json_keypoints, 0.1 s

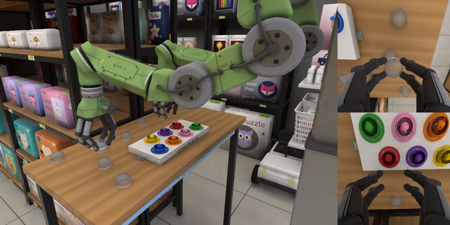R 474 -65 82, 2 1 -100, -1 100 1, 46, tips 18 -31 147, 18 31 147, -18 31 147, -18 -31 147. L 459 292 89, 0 1 -100, -1 100 1, 28, tips 18 21 146, 18 -23 146, -18 -23 146, -18 21 146. Base. Camera -101 649 403, 59 -74 -33, -79 -62 -2
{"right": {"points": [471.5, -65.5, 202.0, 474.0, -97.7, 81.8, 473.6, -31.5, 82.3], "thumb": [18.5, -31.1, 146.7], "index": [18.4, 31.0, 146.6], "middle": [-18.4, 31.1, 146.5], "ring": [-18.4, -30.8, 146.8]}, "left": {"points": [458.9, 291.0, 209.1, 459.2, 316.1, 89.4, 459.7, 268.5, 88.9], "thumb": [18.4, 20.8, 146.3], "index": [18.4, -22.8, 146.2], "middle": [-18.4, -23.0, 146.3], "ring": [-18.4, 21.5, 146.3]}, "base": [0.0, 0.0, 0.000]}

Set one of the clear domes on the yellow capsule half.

{"right": {"points": [479.6, -101.6, 200.2, 480.5, -135.1, 80.3, 480.0, -68.8, 80.1], "thumb": [18.5, -31.0, 146.7], "index": [18.4, 31.2, 146.5], "middle": [-18.4, 31.2, 146.5], "ring": [-18.4, -31.0, 146.7]}, "left": {"points": [452.7, 237.7, 208.5, 452.4, 254.5, 88.6, 452.6, 221.9, 88.5], "thumb": [18.3, 17.3, 145.0], "index": [18.4, -17.6, 145.3], "middle": [-18.4, -17.0, 144.3], "ring": [-18.4, 15.9, 144.6]}, "base": [0.2, 0.0, 0.000]}
